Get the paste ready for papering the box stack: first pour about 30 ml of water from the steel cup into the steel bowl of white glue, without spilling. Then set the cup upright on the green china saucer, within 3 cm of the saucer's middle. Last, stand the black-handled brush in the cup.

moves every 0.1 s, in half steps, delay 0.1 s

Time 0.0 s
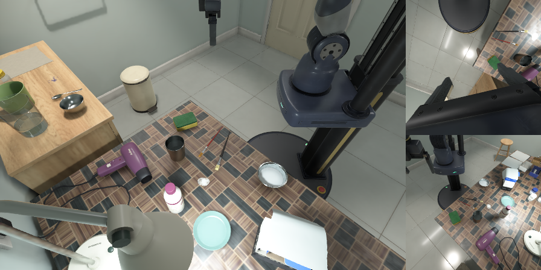C551 R505595440500600500495500400110e585509430

hold
R496502495499502498500
R491508489496506495500
R481516477495510491500
R473526465491514486500
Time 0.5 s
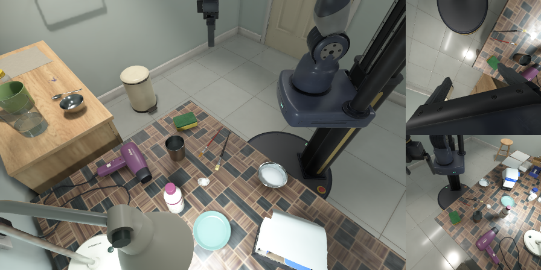C551 R504596438502600498492499400110e583510430

R464534457489520483500
R457540452486524480500
R455544449485524479500
R455548449486526478500
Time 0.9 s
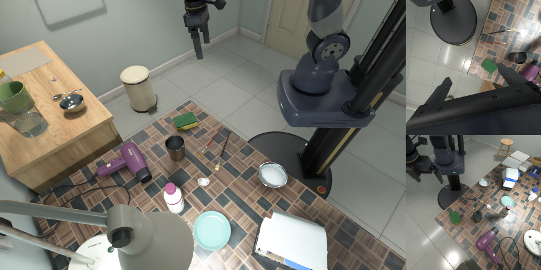C551 R494605427516598487474491404110e563517430

R455550449486526478500
R456550448485526479500
R459548451485524479500
R457550452485524479500
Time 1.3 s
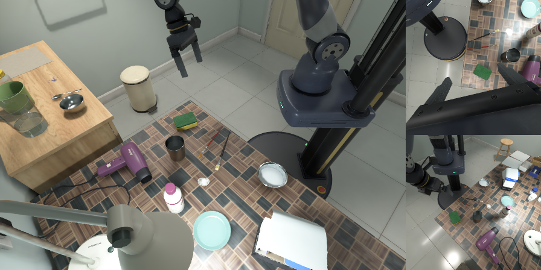C551 R485614417527593474456488411110e549525430

R457552452485526479500
R460552453486526480500
R462552451486526480500
R462554451485526479500
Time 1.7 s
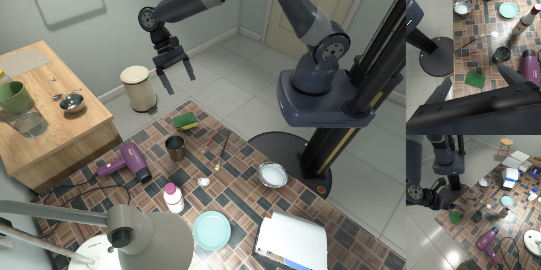C551 R476626406536584459438488422110e533540430

R463556450485526479500
R463556450485526479500
R467556449485526479500
R469558450485526479500
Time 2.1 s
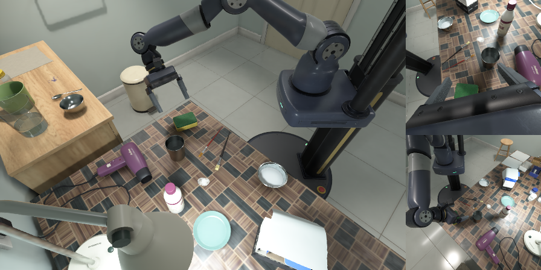C551 R466640394539571441421493439110e519562429

R474554454486524480500
R481548459489522483500
R489536468490516488500
R493526477492512491500
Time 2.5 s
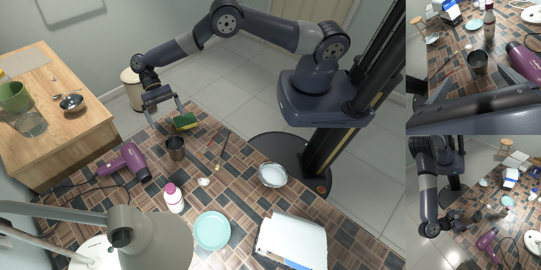C551 R462650385538561430413499451110e515574428

R497514487496508495500
R499504496
hold
hold
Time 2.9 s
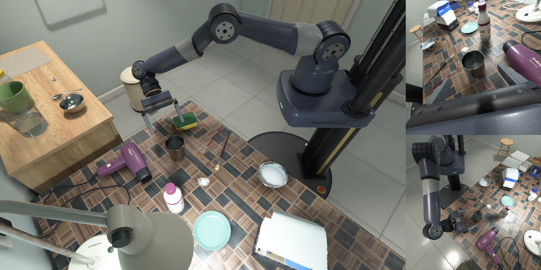C551 R461653383537558427411500455110e514579427

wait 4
R504496502
hold
R501498502
hold
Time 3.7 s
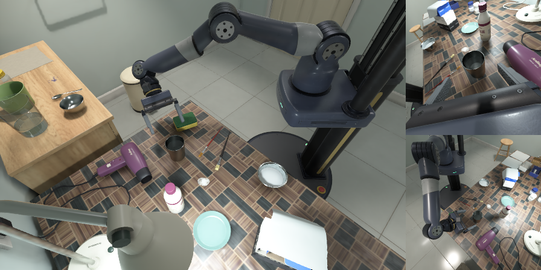C551 R461652383537558427411500455110e514578427

R503500497
R508508491
R512518480500500500495
R519532463
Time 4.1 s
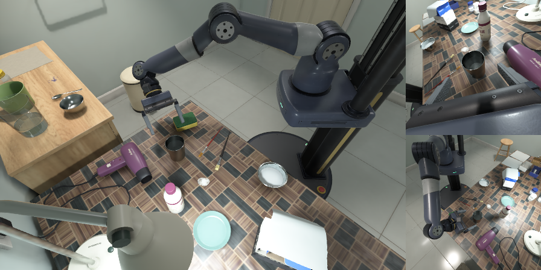C551 R462654382537558427411500455110e514579426

R524544451500500500495
R527548446
R527546448498500501491
R524538457
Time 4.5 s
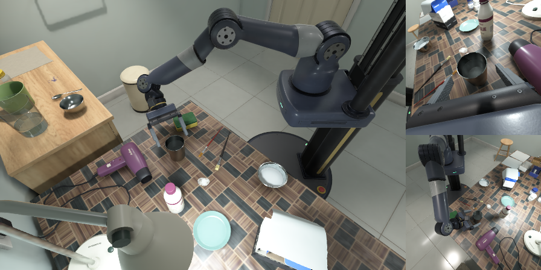C551 R467663371537557427411500455097e513581420

R519530466500500500497
R513518476
R508508488
R505502496
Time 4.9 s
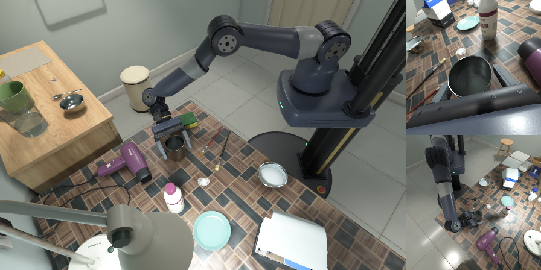C551 R470669364537557427411500455090e513583416

hold
R501498502500500500463
hold
hold
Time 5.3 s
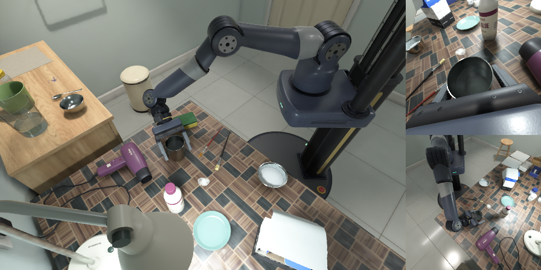C551 R470670364537557427411500455076e513584416

hold
hold
hold
R507488499501498502500
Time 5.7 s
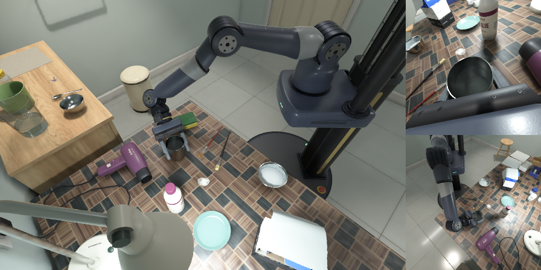C551 R470670364537557427411500455068e513584416

R514478498501496502500
R527470495504492502500
R540466495505490503500
R555460490508486506500
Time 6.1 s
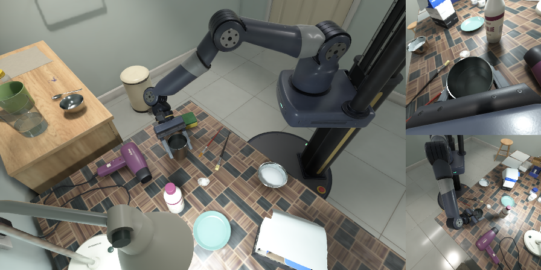C551 R475665362540560431413500450068e516575414

R568458487508484506500
R582462483511482507500
R591468481511482507500
R597476478509482508500
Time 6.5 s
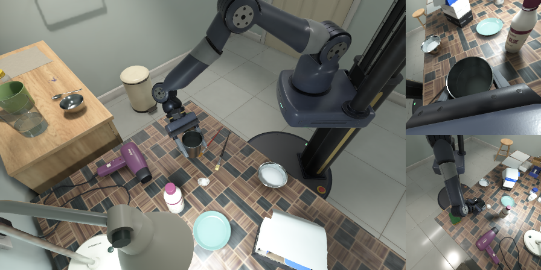C551 R490658359544566439419500441068e521562410

R598482480509480508500
R601486480511480509500
R600490479511480509500
R598496480509482508500
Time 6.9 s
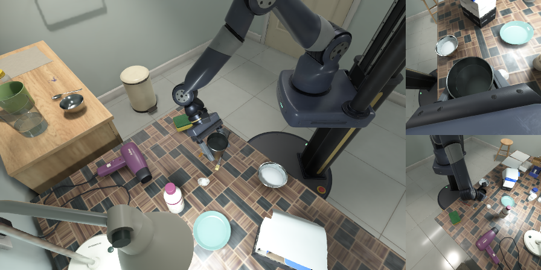C551 R511655354547573451428499430068e531548403

R597498478509482508500
R594500481508482509500
R587502482506484508500
R572502486505486506500
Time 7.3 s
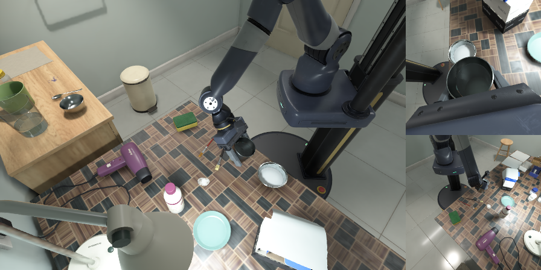C551 R532655349548579462438500421068e542539395

R558502488505488506500
R543502492502492506500
R530502495503494503500
R514498498
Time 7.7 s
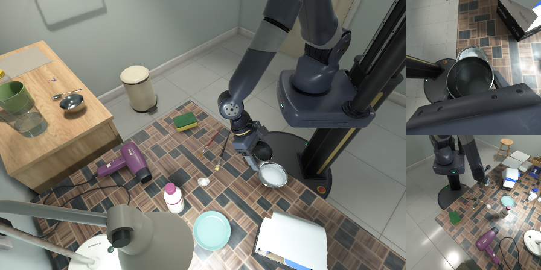C551 R544657346547583469445500416068e550535390

R506498500
R501498502
hold
hold
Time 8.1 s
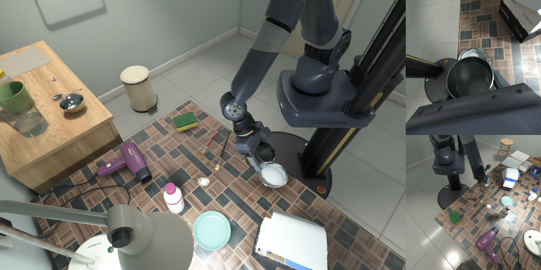C551 R544657346547583470445500416068e550535389

hold
hold
R498500501502500506500
R496504501505500512500
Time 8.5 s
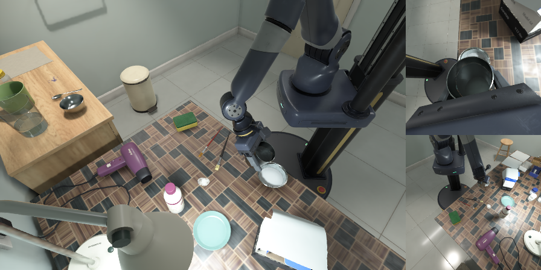C551 R544657346547583470445500416068e550535389

R493514504512500521500
R491526508519500529500
R492526509520500533500
R492520509520500533500
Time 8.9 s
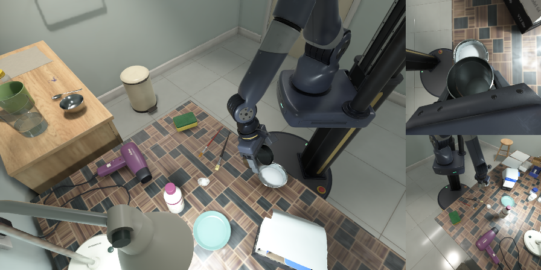C551 R542661347532592479445500416068e554534387

R494514508521500532500
R492508506521500532500
R495502504514500522500
R498500501506500510500
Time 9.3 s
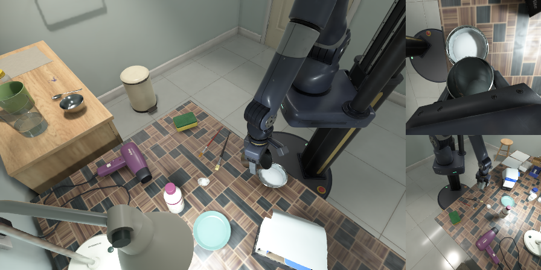C551 R541664348510599494445500416068e561532382

R498500501502500506500
R500498503
R503498503503500503500
R501498502
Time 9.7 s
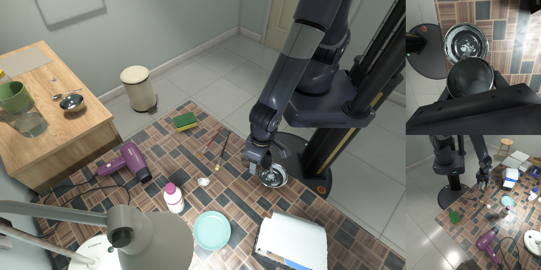C551 R540665348506600496445499416068e562532381

R500498500501500502500
R498498501500500503500
R500498503501500504500
R500496503501500502500
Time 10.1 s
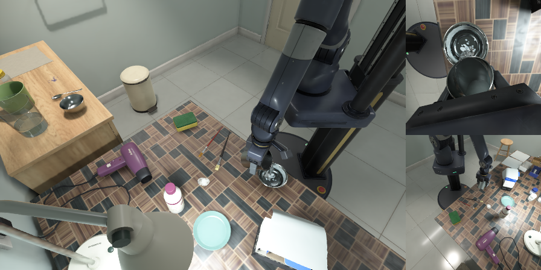C551 R540665348503600497445499416068e563532380

R504494502493500488500
R507492499484500474500
R506490498480500470500
R507486496479500468500
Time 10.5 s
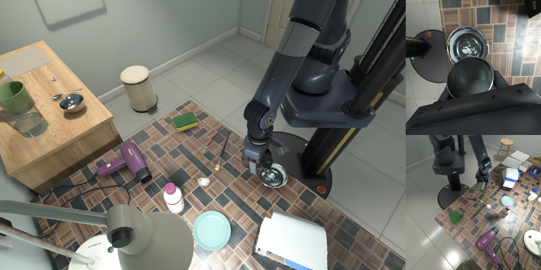C551 R541664348515598490445500416068e561532383

R509478495479500468500
R510472494479500468500
R512470495481500469500
R510474497482500473500
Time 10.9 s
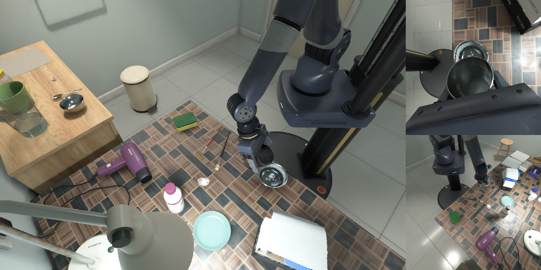C551 R543658346540588474445500416068e552534388

R506484498489500483500
hold
hold
R501498502500500500500
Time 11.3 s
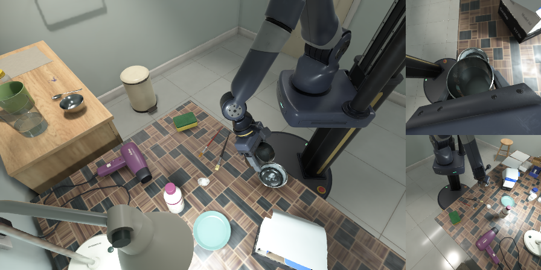C551 R544657346547583469445500416068e550535389

hold
hold
hold
R496496495499504498500
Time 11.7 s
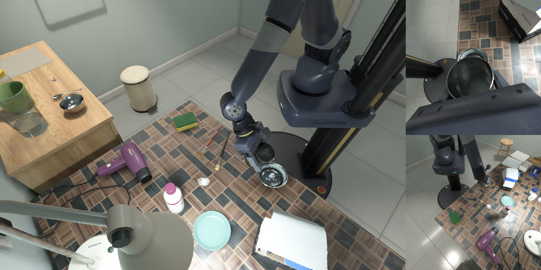C551 R544657346547583469445500416068e550535389

R491494489499508498500
R485494482497514497500
R478494474496518495500
R472494464496524495500
